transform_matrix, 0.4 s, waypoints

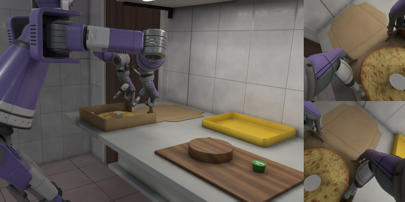R 477 -95 68, -45 0 -89, 89 0 -45, 71, tips 15 -12 123, 15 106 124, 6 43 74, -10 40 66. L 477 87 68, -45 0 -89, -89 0 45, 72, tips 15 13 123, 15 -106 123, 6 -44 74, -10 -40 66. Base. Camera -271 -1152 381, 59 78 -21, 80 -60 3
right matrix: -0.005 0.891 -0.453 0.477 1.000 0.005 -0.002 -0.095 0.001 -0.453 -0.891 0.068; gripper: 0.071; thumb: 0.015 -0.012 0.123; index: 0.015 0.106 0.124; middle: 0.006 0.043 0.074; ring: -0.010 0.040 0.066
left matrix: 0.003 -0.892 -0.452 0.477 -1.000 -0.005 0.002 0.087 -0.004 0.452 -0.892 0.068; gripper: 0.072; thumb: 0.015 0.013 0.123; index: 0.015 -0.106 0.123; middle: 0.006 -0.044 0.074; ring: -0.010 -0.040 0.066
base: 0.000 0.000 0.000

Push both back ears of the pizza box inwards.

right matrix: -0.004 0.891 -0.455 0.446 1.000 0.004 -0.002 -0.103 0.000 -0.455 -0.891 0.068; index: 0.015 0.105 0.124; middle: 0.006 0.043 0.073
left matrix: 0.004 -0.892 -0.453 0.447 -1.000 -0.005 0.002 0.094 -0.004 0.453 -0.892 0.068; thumb: 0.015 0.012 0.123; index: 0.016 -0.105 0.124
